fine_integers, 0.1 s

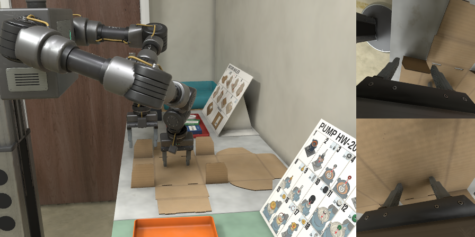R 497 -97 18, 0 34 -94, -100 1 0, 70. L 380 -5 59, 0 0 -100, 100 0 0, 82. Base. Camera 402 -1291 536, 8 96 -28, 100 -9 -2
49683,-9717,1754,-20207,20389,3562,6995,37991,-528,5893,-22237,-22176,-11,8153,0,0,0

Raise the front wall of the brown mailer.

49514,-9749,842,-20270,20352,3539,7044,38000,-536,5080,-22288,-22162,-9,8153,-5,0,2
